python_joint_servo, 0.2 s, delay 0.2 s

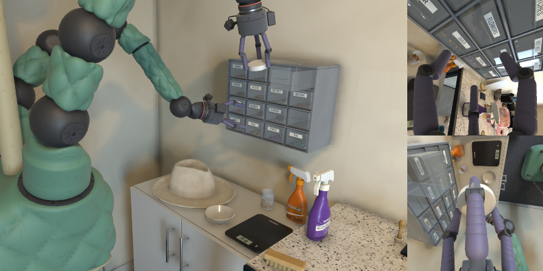R joints -6 15 1 82 -23 67 69, 592 -256 646, 31 0 -95, -83 -50 -27, 61. L joints -18 48 13 96 6 -47 -113, 726 -82 424, 92 -32 -24, 23 -8 97, 82. Torso joints 434. Camera -207 -887 722, 65 70 -29, 74 -68 2
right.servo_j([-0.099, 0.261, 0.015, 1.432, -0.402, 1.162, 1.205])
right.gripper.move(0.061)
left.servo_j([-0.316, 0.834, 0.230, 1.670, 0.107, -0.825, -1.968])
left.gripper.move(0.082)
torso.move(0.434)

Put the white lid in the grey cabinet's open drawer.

right.servo_j([-0.095, 0.254, 0.032, 1.440, -0.404, 1.144, 1.208])
right.gripper.move(0.051)
left.servo_j([-0.311, 0.839, 0.244, 1.659, 0.100, -0.833, -1.964])
torso.move(0.472)
